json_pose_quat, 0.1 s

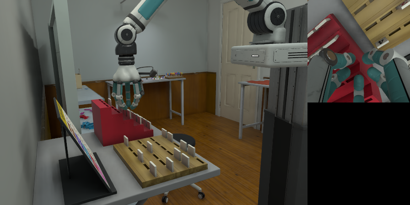R 644 124 134, 1 0 -100, 93 37 1, 29, tips 0 -22 147, 22 -7 146, 13 18 147, -13 18 147, -21 -7 146. Camera 596 968 324, -5 -98 -22, -100 6 -3
{"arm": {"position": [0.644, 0.124, 0.134], "rotation": [0.004, 0.561, 0.828, 0.002], "gripper": 0.029, "thumb": [0.000, -0.022, 0.147], "index": [0.022, -0.007, 0.146], "middle": [0.013, 0.018, 0.147], "ring": [-0.013, 0.018, 0.147], "little": [-0.021, -0.007, 0.146]}}

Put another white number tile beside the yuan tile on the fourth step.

{"arm": {"position": [0.619, 0.169, 0.122], "rotation": [0.002, 0.561, 0.828, 0.003], "index": [0.021, -0.007, 0.146], "middle": [0.014, 0.019, 0.147], "ring": [-0.014, 0.019, 0.147], "little": [-0.022, -0.007, 0.147]}}
